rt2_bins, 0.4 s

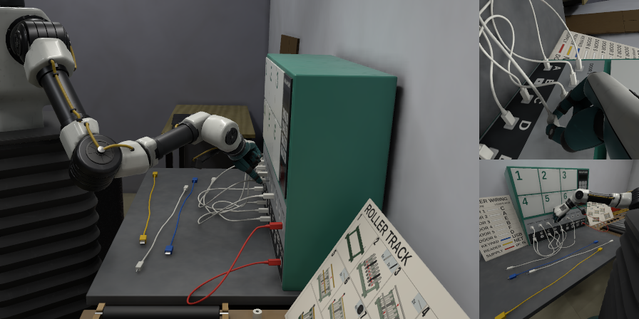R 501 -395 963, 57 -31 -76, 48 88 1, 2, tips 16 35 124, 16 58 126, 6 44 65, -10 42 58, -22 41 52. Base. Camera -292 -1367 1386, 57 77 -28, 80 -59 2

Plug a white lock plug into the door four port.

0 131 126 128 126 129 130 255 128 130 127 128 127 128 128 128 129 128 128 128 128 128 128 128 128 128
